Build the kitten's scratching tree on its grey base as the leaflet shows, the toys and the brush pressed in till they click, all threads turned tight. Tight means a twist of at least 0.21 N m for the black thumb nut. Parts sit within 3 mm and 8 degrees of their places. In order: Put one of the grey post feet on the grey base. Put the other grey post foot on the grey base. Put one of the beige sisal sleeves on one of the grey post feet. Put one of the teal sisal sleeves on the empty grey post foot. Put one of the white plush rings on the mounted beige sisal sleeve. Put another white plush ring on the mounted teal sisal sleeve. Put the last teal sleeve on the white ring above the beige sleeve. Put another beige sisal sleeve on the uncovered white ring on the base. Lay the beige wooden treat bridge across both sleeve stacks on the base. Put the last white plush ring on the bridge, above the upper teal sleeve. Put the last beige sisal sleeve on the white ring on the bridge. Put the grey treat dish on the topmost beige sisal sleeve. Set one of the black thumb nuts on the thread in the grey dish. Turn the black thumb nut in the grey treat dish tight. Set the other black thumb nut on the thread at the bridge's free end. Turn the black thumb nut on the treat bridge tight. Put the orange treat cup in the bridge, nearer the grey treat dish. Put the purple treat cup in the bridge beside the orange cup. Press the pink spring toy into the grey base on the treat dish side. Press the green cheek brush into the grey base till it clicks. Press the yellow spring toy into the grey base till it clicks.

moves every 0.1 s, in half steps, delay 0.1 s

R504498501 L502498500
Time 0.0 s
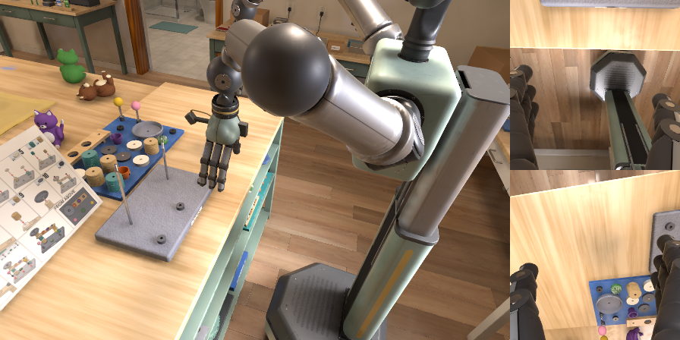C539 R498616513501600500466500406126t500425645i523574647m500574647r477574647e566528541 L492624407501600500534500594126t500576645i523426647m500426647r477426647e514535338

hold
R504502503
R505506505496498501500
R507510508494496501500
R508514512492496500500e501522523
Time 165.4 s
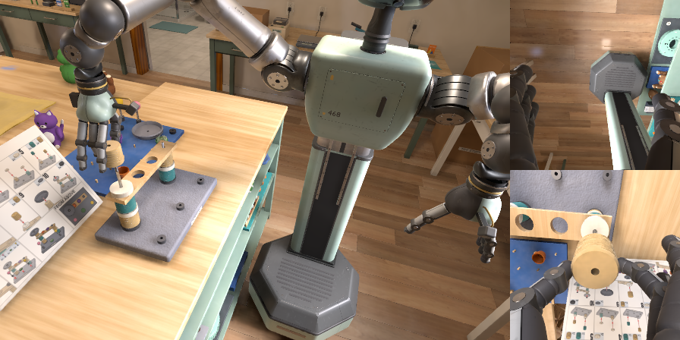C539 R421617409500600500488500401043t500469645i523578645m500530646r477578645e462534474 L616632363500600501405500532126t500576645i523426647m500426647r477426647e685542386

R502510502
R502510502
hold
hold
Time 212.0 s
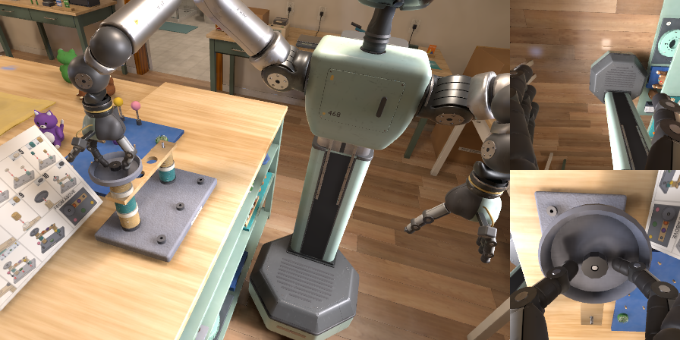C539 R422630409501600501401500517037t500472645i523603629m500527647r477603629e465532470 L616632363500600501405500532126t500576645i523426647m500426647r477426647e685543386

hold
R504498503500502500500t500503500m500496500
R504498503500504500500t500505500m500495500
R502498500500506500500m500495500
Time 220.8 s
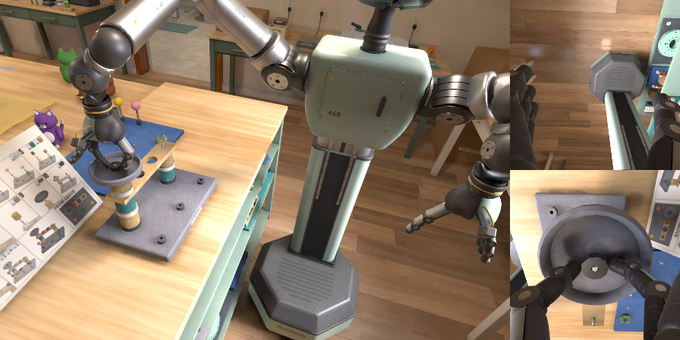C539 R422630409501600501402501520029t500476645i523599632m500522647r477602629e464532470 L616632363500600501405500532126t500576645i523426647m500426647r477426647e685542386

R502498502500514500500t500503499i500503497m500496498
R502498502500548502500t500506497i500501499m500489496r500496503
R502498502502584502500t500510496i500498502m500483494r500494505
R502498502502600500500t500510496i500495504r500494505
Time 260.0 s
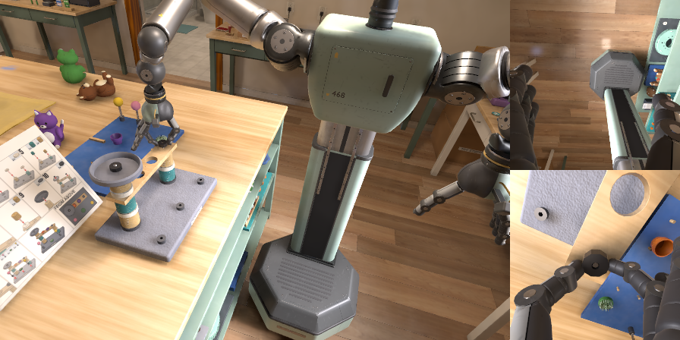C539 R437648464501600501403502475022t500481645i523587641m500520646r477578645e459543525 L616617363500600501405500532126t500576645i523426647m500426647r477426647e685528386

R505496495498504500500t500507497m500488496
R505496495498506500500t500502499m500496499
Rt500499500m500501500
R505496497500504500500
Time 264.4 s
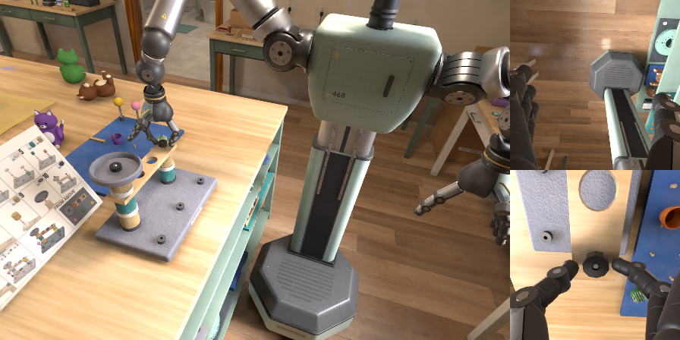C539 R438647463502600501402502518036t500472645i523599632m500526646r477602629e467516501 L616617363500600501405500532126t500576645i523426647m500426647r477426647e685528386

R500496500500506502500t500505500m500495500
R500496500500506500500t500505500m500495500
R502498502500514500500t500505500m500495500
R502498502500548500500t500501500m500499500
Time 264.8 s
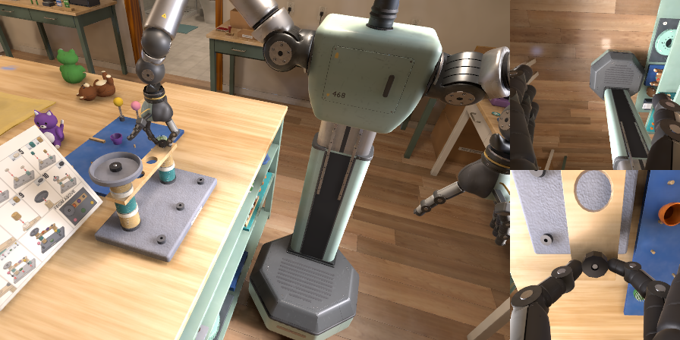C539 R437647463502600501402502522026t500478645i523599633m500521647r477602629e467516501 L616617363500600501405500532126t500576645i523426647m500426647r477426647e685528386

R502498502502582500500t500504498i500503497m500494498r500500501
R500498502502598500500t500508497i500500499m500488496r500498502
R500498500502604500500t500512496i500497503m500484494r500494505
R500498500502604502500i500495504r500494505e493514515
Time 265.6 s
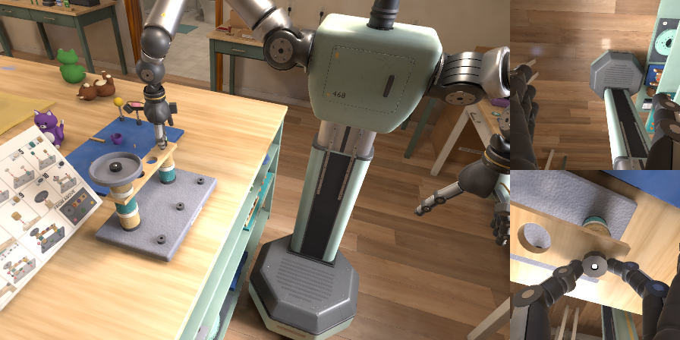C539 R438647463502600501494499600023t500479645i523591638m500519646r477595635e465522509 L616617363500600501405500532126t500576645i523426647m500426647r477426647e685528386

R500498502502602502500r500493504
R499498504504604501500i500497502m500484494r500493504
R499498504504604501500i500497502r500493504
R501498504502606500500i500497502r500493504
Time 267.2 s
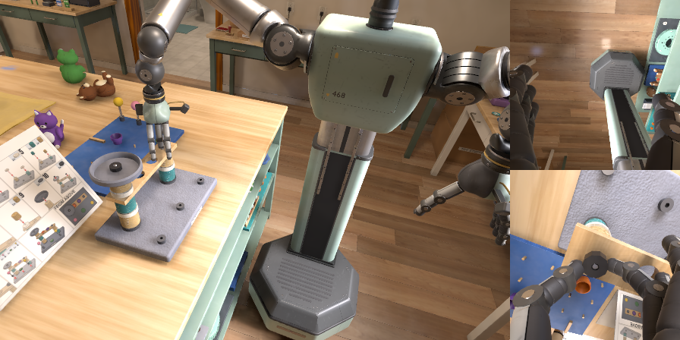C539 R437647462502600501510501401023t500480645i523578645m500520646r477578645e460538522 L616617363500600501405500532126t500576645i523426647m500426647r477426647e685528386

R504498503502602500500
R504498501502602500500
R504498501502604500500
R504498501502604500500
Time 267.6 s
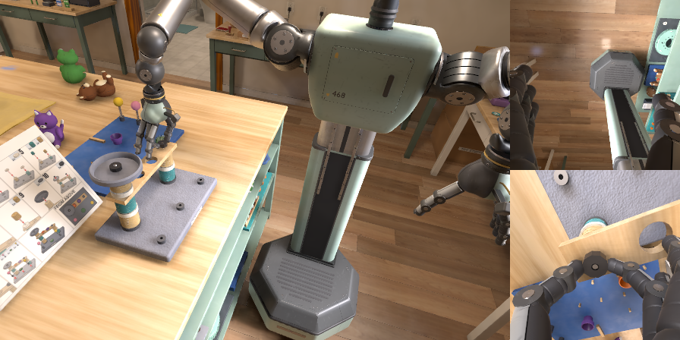C539 R437647463502600501438502421023t500479645i523578645m500520646r477578645e460541523 L616617363500600501405500532126t500576645i523426647m500426647r477426647e685528386

R502498500502598500500
R502498500500562500500
hold
hold
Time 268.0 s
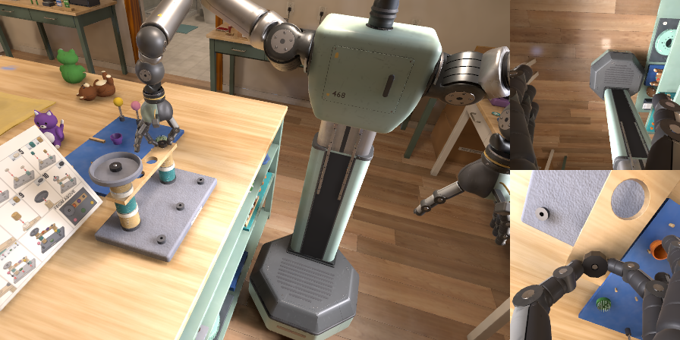C539 R437647463502600501403502474023t500479645i523578645m500520646r477578645e459543525 L616617363500600501405500532126t500576645i523426647m500426647r477426647e685528386

hold
R502498500500502500500t500506498m500492497
R502498500500504500500t500501500m500499500
R502498500500504500500t500499500m500501500
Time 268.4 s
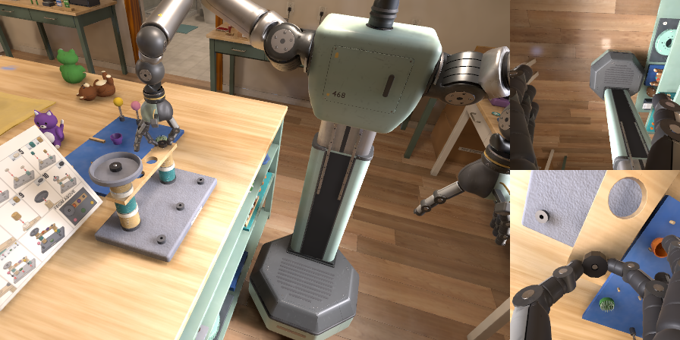C539 R437647463502600501403502476023t500479645i523578645m500520646r477578645e459543525 L616617363500600501405500532126t500576645i523426647m500426647r477426647e685528386

hold
Rt500499500m500501500
R502498500500490500500m500501500
R502498502500454500500t500495500i500502499m500505500r500502499
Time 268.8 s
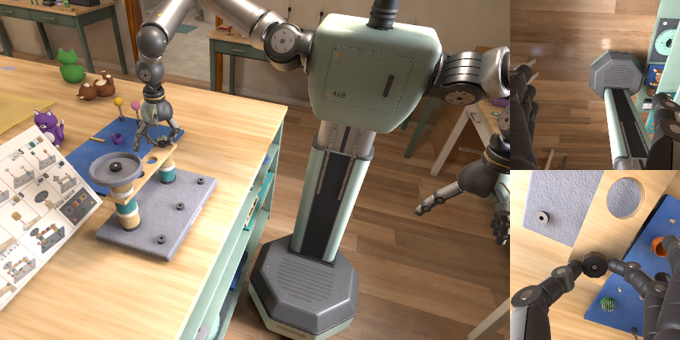C539 R437647463502600501403502477027t500477645i523578645m500521647r477578645e459543525 L616617363500600501405500532126t500576645i523426647m500426647r477426647e685528386

R504498503500416500500t500494499i500512494r500513493
R504498503498400500500i500514492r500514492
R502498502498396500500t500497500i500517490r500514492
R502498500498396500500t500499500i500514490r500511492
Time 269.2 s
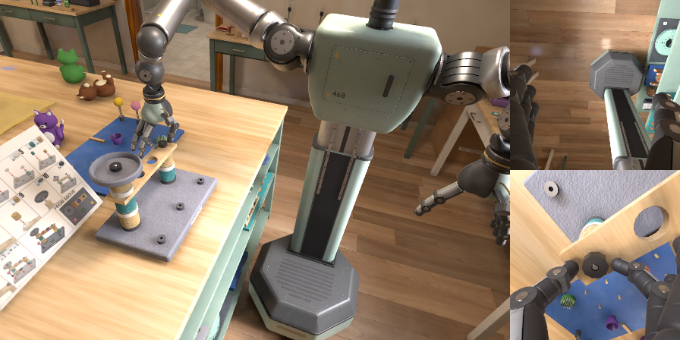C539 R437647463502600502434503425036t500472645i523588639m500526647r477589640e459541523 L616617363500600501405500532126t500576645i523426647m500426647r477426647e685528386

R504498501498396500500i500511492r500510492
R504498503496394499500r500508493
R502498502496394499500
R502498502498398500500i500501499r500503497
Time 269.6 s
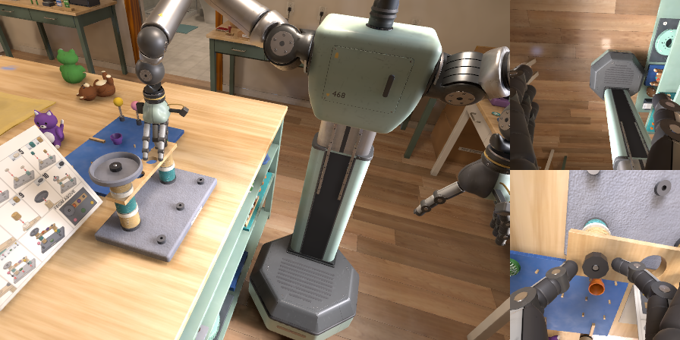C539 R437647463502600501506501400037t500471645i523602630m500526647r477600631e460538522 L616617363500600501405500532126t500576645i523426647m500426647r477426647e685528386

R502498500498396500500e503480484
R502498500498394500500
R502498502498394500500
R504498501498396500500
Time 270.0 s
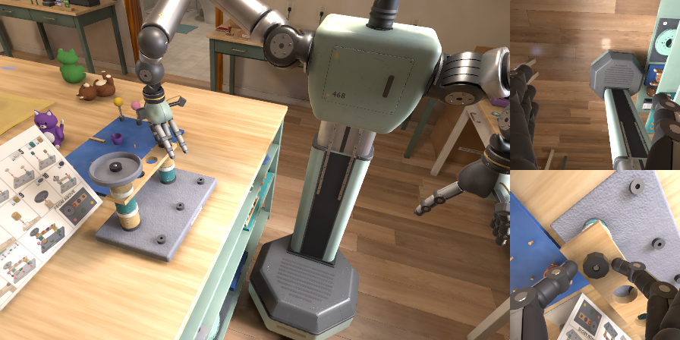C539 R437647463502600501575499434037t500471645i523602630m500526647r477602629e461534519 L616617363500600501405500532126t500576645i523426647m500426647r477426647e685528386

R504496503498398500500
R502496502498396500500
R502498500496396499500
R502500500496396499500
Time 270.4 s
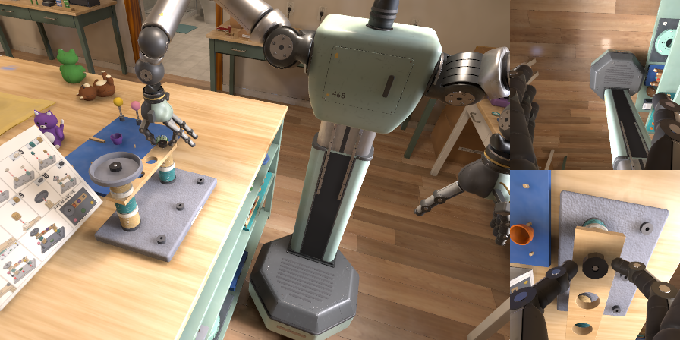C539 R437647463502600502600498505037t500471645i523602629m500526647r477602629e462530517 L616617363500600501405500532126t500576645i523426647m500426647r477426647e685528386

R504498503498394502500
R504498503498394502500
R502498502498394500500
R502498500498398500500
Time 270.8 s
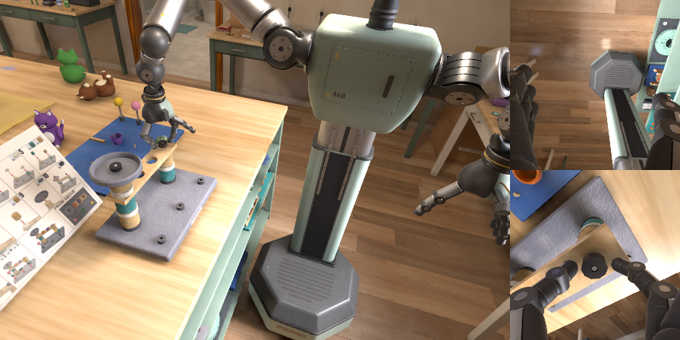C539 R437647463502600501566498575037t500471645i523602629m500526647r477602629e463527514 L616617363500600501405500532126t500576645i523426647m500426647r477426647e685528386

R502498500498396500500
R502498502498396500500
R502498502498398500500e507478475
R504498503498396500500
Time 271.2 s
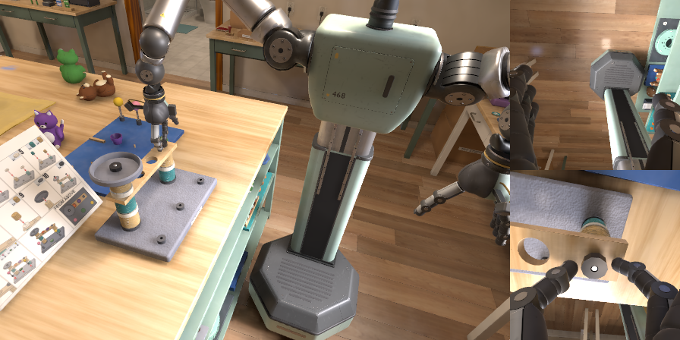C539 R437647463502600501496499600037t500471645i523602629m500526647r477602629e464523510 L616617363500600501405500532126t500576645i523426647m500426647r477426647e685528386

R504498501498394500500
R502498500496396499500
R502498502496396499500
R502498502498394500500
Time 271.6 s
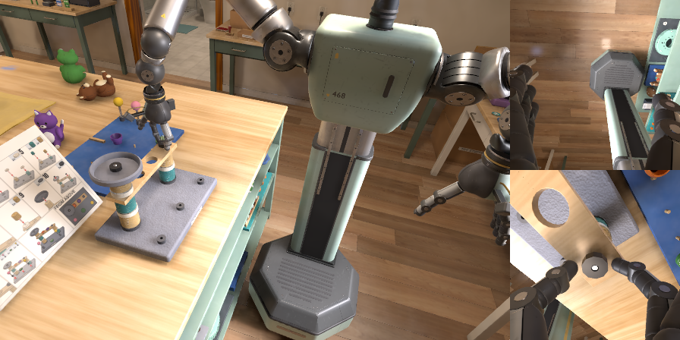C539 R437647462502600501426501568037t500471645i523602629m500526647r477602629e466519505 L616617363500600501405500532126t500576645i523426647m500426647r477426647e685528386

R502498502498402500500
R502498500498438500500
hold
hold
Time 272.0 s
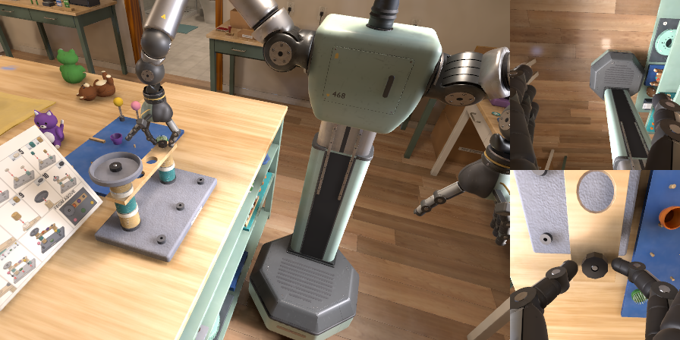C539 R437647462502600501401502517037t500471645i523602629m500526647r477602629e467516501 L616617363500600501405500532126t500576645i523426647m500426647r477426647e685528386

R501498504500500500500
hold
hold
R502498500500504500500t500501500m500498500
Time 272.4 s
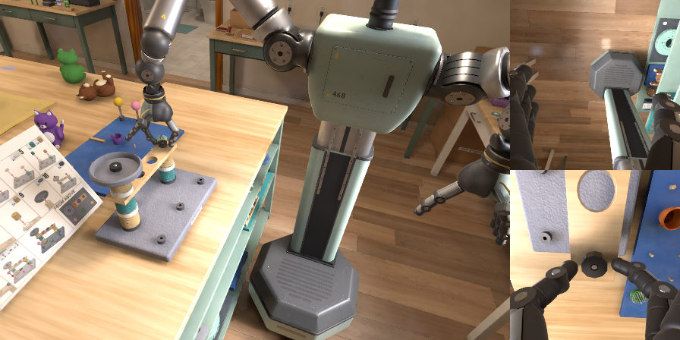C539 R437647463502600501401502517037t500471645i523602629m500526647r477602629e467516501 L616617363500600501405500532126t500576645i523426647m500426647r477426647e685528386

R502498500500506500500t500505500m500495500
R502498500500506500500
R502498502500504500500t500505500m500495500
R502498502500506502500t500505500m500495500
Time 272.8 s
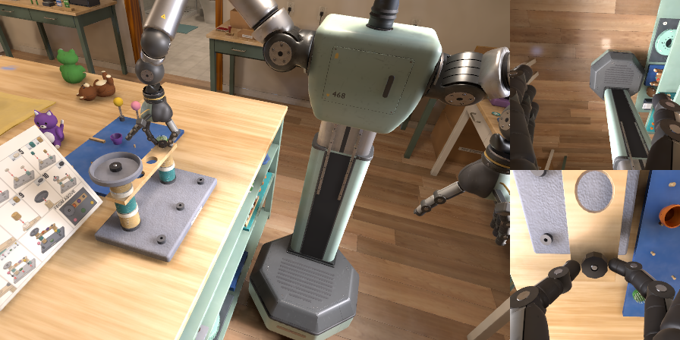C539 R437647462502600501402502520030t500475645i523602629m500522647r477602629e467516501 L616617363500600501405500532126t500576645i523426647m500426647r477426647e685528386

R502498502500514502500t500505500m500495500
R502498502502548500500t500501500m500499500
R502500500502584500500t500504499i500499501m500493498r500499501
R502500500502600500500t500508497i500494505m500487495r500497503
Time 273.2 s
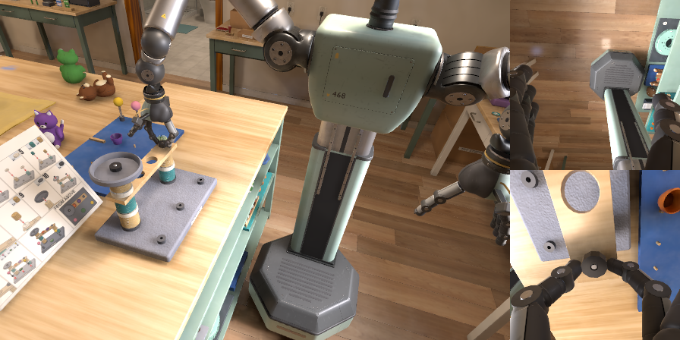C539 R437647463502600501410501544026t500477645i523602629m500520647r477602629e467517502 L616617363500600501405500532126t500576645i523426647m500426647r477426647e685528386

R502498500502604500500t500511496m500484494r500494505
R502498500502604500500i500494505r500494505
R502498500502602500500t500511496i500494505m500484494r500494505
R502498502502602502500i500493505r500494505
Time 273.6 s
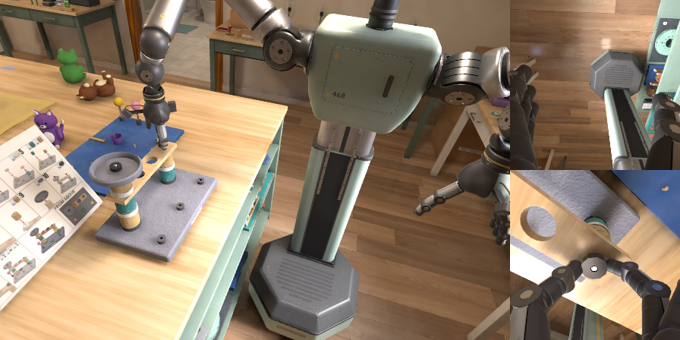C539 R437647463502600501466499594023t500478645i523596634m500519646r477597634e465521507 L616617363500600501405500532126t500576645i523426647m500426647r477426647e685528386

R502498502502604502500i500493505r500493505e495514515
R502498502502602500500i500494504r500493504
R502498500502604500500i500494504r500493504
R500498502502604500500t500510497r500493504
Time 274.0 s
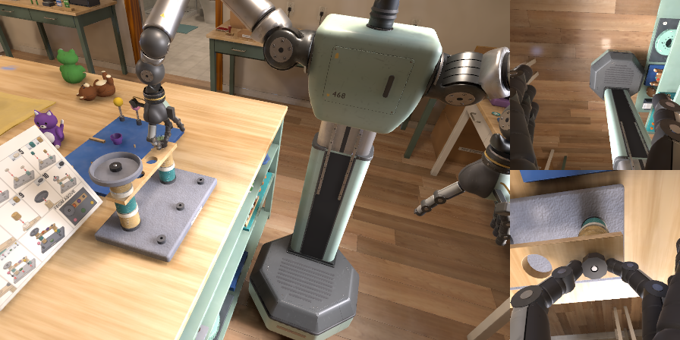C539 R437648463502600501541498591023t500478644i523589640m500519646r477589639e464524511 L616617363500600501405500532126t500576645i523426647m500426647r477426647e685528386

R500498502502604500500r500493504
R502498502502602500500r500493504
R500498502502604500500m500483494r500494503
R500498502502604500500
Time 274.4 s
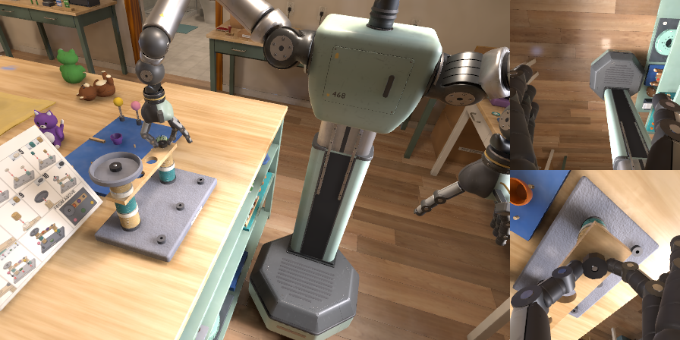C539 R437648463502600501593498536023t500479644i523585642m500519646r477581644e462529515 L616617363500600501405500532126t500576645i523426647m500426647r477426647e685528386

R500498502502604500500
R502498502504604501500
R502498502504602501500
R500498502502604502500
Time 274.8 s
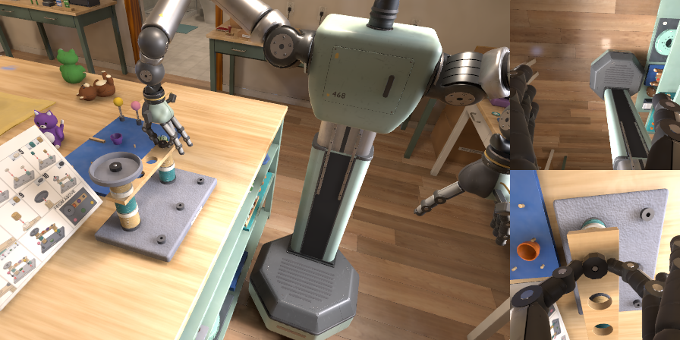C539 R437648462502600501592498461023t500479644i523585642m500519647r477579645e461533518 L616617363500600501405500532126t500576645i523426647m500426647r477426647e685528386

R502498502502604502500
R502498502502602500500
R500498502502604500500
R500498502502604500500
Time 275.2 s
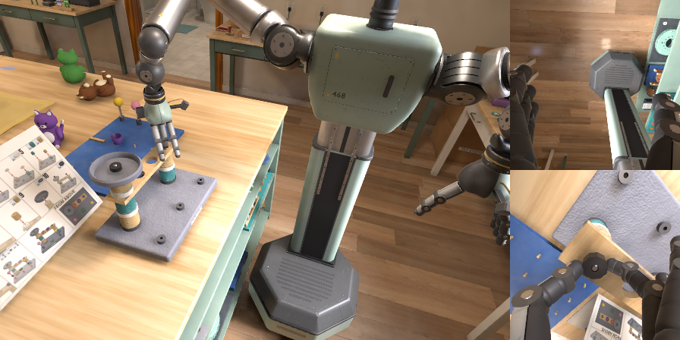C539 R437648462502600501539500408023t500479644i523585642m500519647r477579645e460536521 L616617363500600501405500532126t500576645i523426647m500426647r477426647e685528386

R502498502502604500500
R502498502502602500500
R502498502502604500500
R502498502502602500500
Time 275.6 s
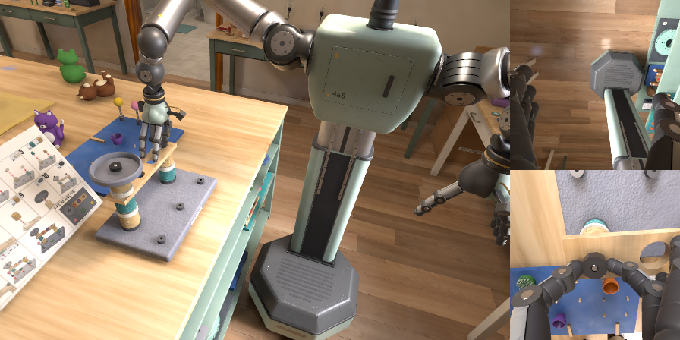C539 R437648462502600501464502407023t500479645i523585642m500519647r477579645e460540523 L616617363500600501405500532126t500576645i523426647m500426647r477426647e685528386

R502498502502604500500
R502498502502604500500
R502498502502598500500
R502498502502560500500
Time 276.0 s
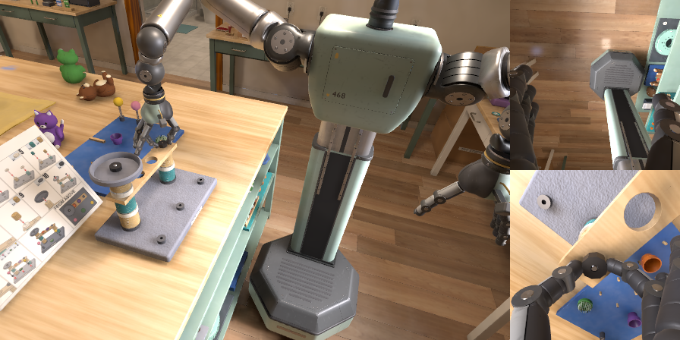C539 R437648462502600501409502458023t500478645i523585642m500519647r477579645e459543524 L616617363500600501405500532126t500576645i523426647m500426647r477426647e685528386

R502498502502524500500
hold
hold
R502498502500500500500t500508498m500488496
R502498502500504500500t500503499m500496499
